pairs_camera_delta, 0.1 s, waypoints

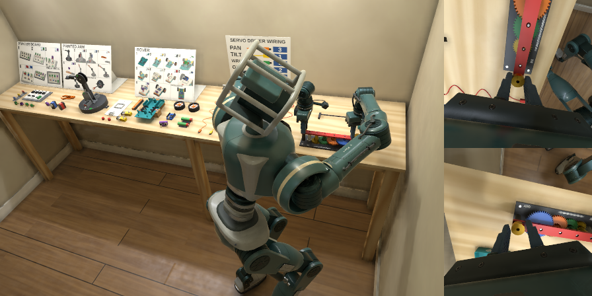R 593 -54 1447, 13 75 65, -99 13 5, 33. L 380 -89 1530, 14 74 66, -41 65 -64, 25. Base. Camera 1067, -14 -74 -66

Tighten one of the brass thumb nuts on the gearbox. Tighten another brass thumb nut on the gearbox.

R: position x=+0 y=-1 z=-1 rotation rx=-4.5 ry=-26.7 rz=-23.2 grip=+1 | L: position x=+0 y=+0 z=-1 rotation rx=-4.9 ry=-26.5 rz=-23.4 grip=+8 | base forward=+0 left=+0 turn_left=+0.0
